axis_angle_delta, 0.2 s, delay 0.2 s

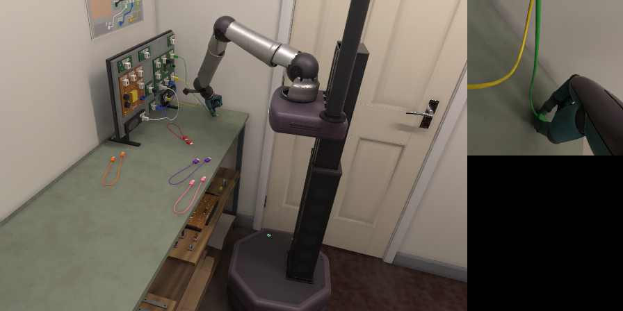R 465 -394 866, -25 -3 -97, -4 -100 4, 0, tips 16 34 125, 16 55 126, 6 44 66, -10 42 59, -21 41 54. Base. Camera 120 1258 1667, 11 -84 -53, -98 -17 7

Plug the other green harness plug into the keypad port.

position: 0.0 0.3 -0.2; rotation: 0.01 0.06 1.00 17.6; gripper: 0.0; thumb: 0.1 0.5 -0.1; index: 0.1 -0.7 -0.2; middle: 0.0 0.0 0.2; ring: 0.0 -0.1 0.2; little: 0.0 0.0 0.1
base: 0.0 0.0 0.0
